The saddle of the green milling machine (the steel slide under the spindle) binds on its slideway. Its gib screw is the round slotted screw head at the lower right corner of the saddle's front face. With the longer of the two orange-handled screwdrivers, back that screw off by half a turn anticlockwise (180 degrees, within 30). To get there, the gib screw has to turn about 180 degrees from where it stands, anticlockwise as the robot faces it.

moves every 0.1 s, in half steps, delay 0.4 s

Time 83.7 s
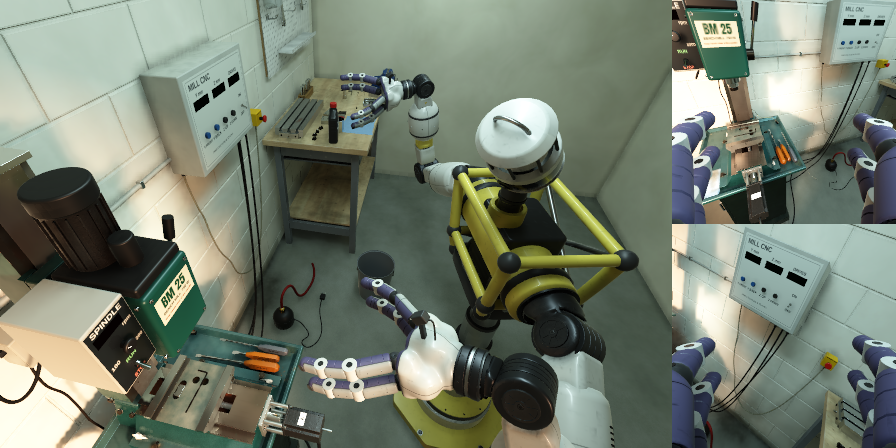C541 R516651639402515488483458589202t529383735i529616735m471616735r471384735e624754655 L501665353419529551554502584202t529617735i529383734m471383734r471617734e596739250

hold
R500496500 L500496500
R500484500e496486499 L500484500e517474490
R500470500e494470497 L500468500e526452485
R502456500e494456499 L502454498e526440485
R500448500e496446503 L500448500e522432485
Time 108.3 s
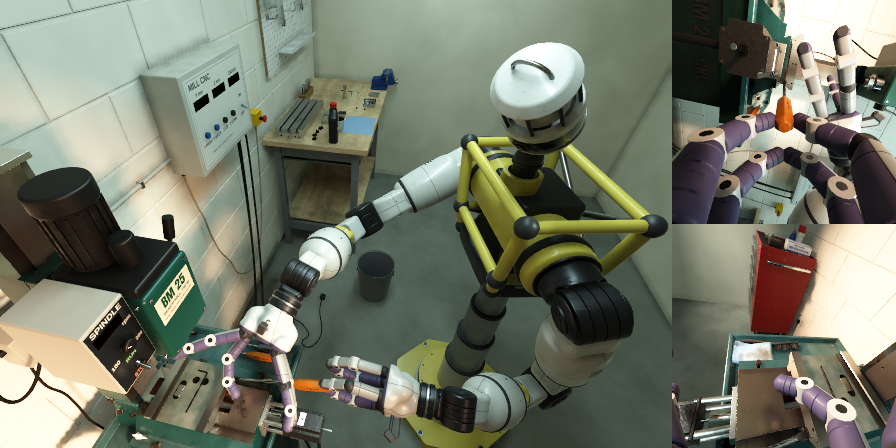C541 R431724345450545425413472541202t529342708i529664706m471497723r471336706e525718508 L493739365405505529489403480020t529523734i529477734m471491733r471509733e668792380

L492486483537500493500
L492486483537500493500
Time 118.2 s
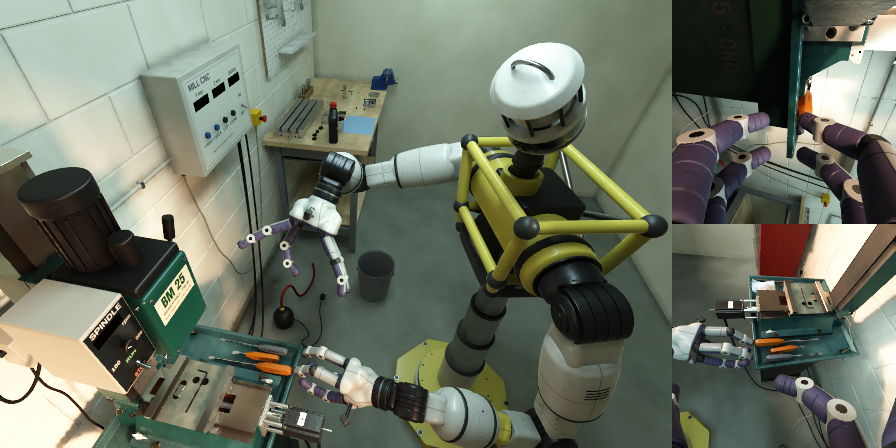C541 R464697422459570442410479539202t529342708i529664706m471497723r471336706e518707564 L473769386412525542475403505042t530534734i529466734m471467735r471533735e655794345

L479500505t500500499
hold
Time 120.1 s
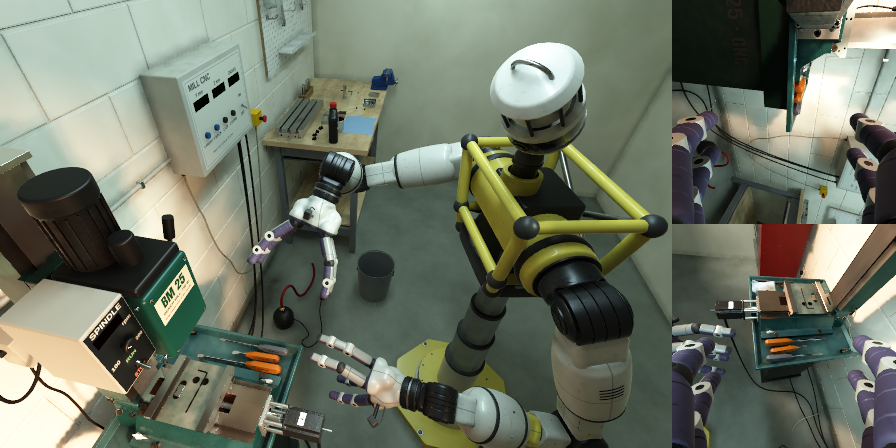C541 R464697422459570442410479539202t529383735i529617735m471617735r471383735e518707564 L491764383412525541475403505200t530612735i529387735m471384734r471616734e673790343

hold
hold
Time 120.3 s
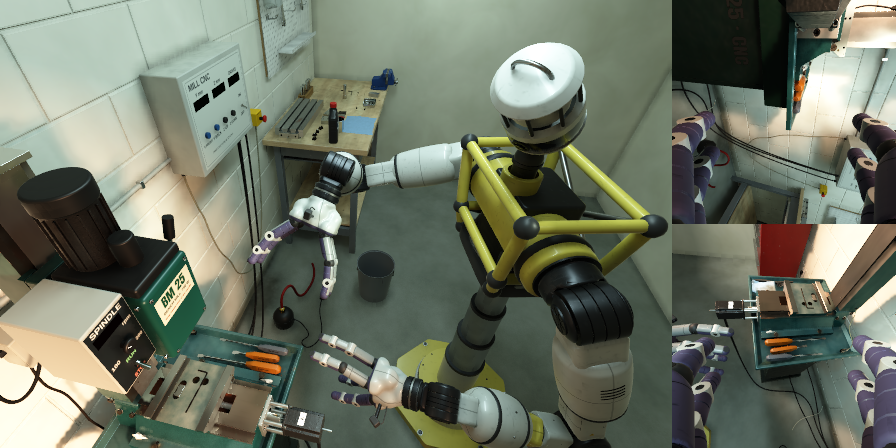C541 R464697422459570442410479539202t529383735i529617735m471617735r471383735e518707564 L493764383413525542475403505202t530618735i529383735m471383735r471617735e675789342

hold
hold
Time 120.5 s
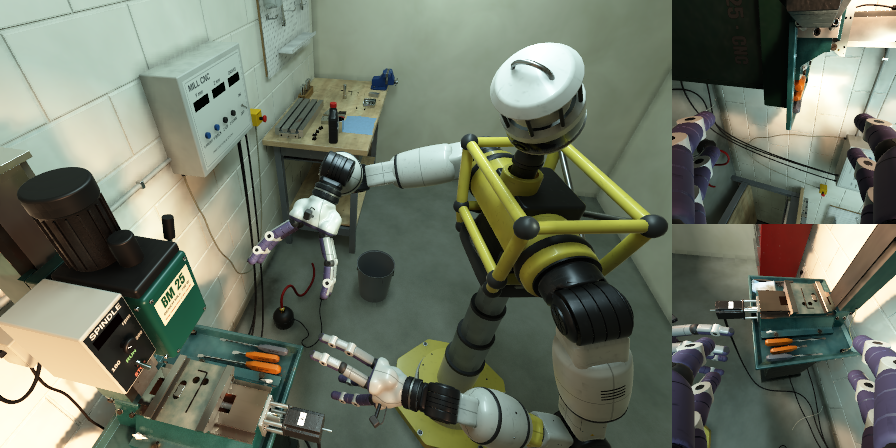C541 R464697421459570442410479539202t529383735i529617735m471617735r471383735e518707564 L493764383413525542475403505202t530618734i529383735m471383735r471617735e674789342

hold
hold
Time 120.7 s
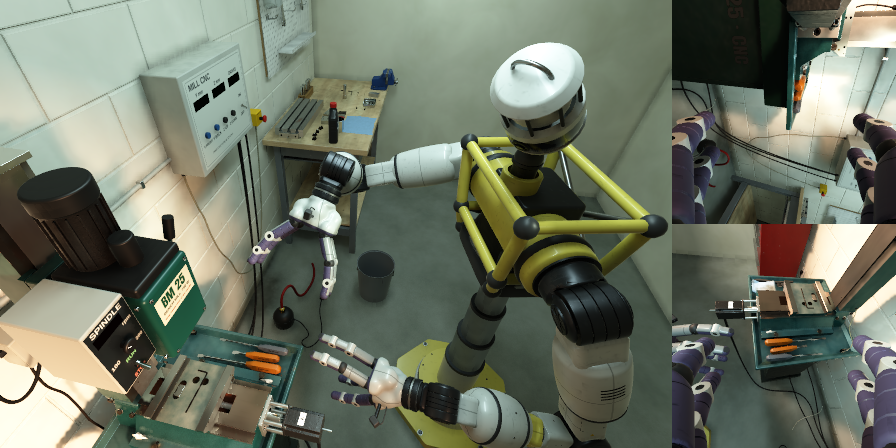C541 R464697422459570442410479539202t529383735i529617735m471617735r471383735e518707564 L493764383413525542475403505202t530617734i529383735m471383735r471617735e674789342

hold
hold
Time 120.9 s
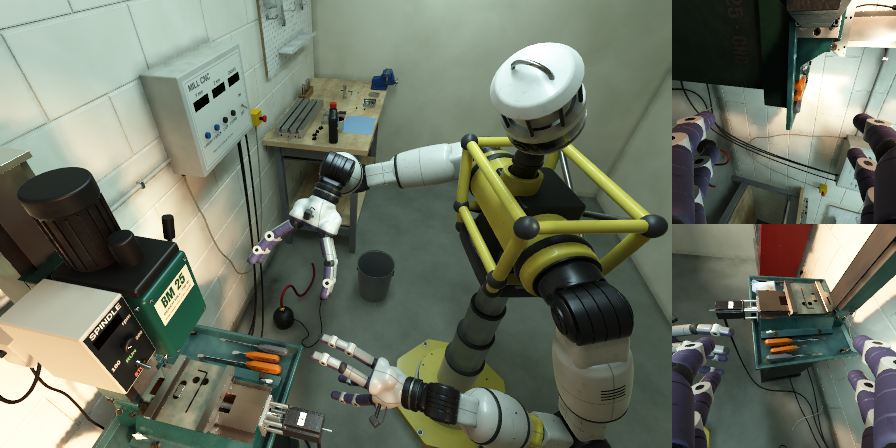C541 R464697422459570442410479539202t529383735i529617735m471617735r471383735e518707564 L493764383413525542475403505202t530617734i529383735m471383735r471617735e674789342

hold
hold
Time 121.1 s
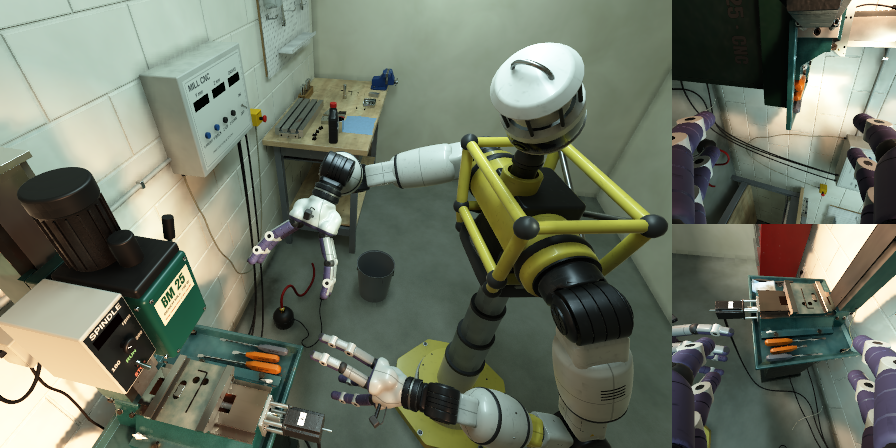C541 R464697422459570442410479539202t529383735i529617735m471617735r471383735e518707564 L493764383413525542475403505202t530617734i529383735m471383735r471617735e674789342

hold
hold
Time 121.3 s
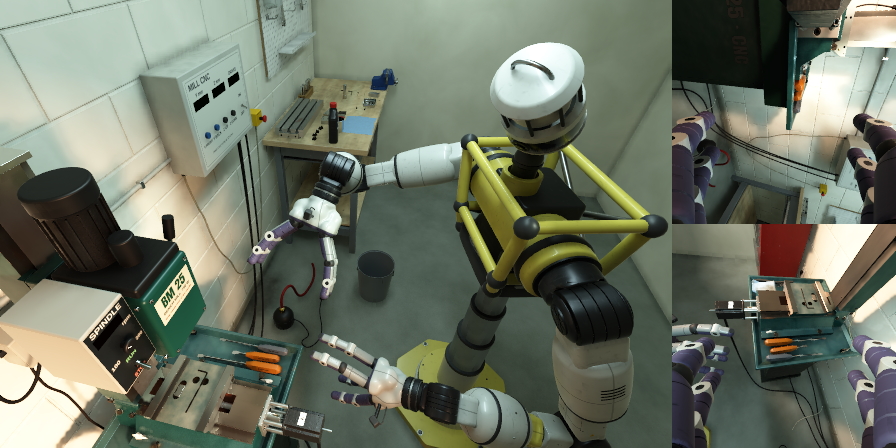C541 R464697422459570442410479539202t529383735i529617735m471617735r471383735e518707564 L493764383413525542475403505202t530617734i529383735m471383735r471617735e674789342

done
